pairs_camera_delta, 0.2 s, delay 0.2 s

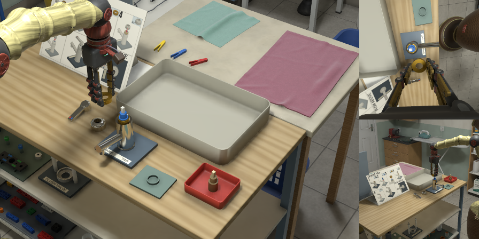R -221 -76 1749, 0 76 65, -65 50 -58, 42. Camera 1299, -1 -76 -66

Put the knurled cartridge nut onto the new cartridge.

position x=+51 y=+26 z=+12 rotation rx=-0.1 ry=-9.5 rz=-8.8 grip=-9
